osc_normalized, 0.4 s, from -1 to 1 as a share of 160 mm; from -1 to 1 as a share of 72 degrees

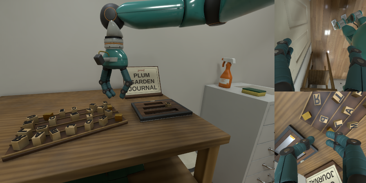R 496 -299 81, 0 0 -100, 93 37 0, 26, tips 0 -22 145, 12 21 146, -12 21 147. L 194 339 275, 1 1 -100, -50 -87 -1, 126, tips 0 75 145, 12 -74 147, -12 -74 147. Base. Head -46 16. Camera 169 -67 200, 67 -69 -27, -72 -70 0

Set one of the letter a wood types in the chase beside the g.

[0.253, 0.389, -0.048, 0.001, -0.003, -0.390, 0.60, 0.000, 0.000, 0.000, 0.000, 0.000, 0.000, 0.000, 0.000, 0.000, 0.000, 0.000, 0.000, 0.000, 0.000, 0.000, -1.00, 0.000, 0.000, 0.000, 0.000, 0.000, 0.000, 0.000, 0.000, 0.000, 0.000, 0.000, 0.000, 0.000, 0.000]
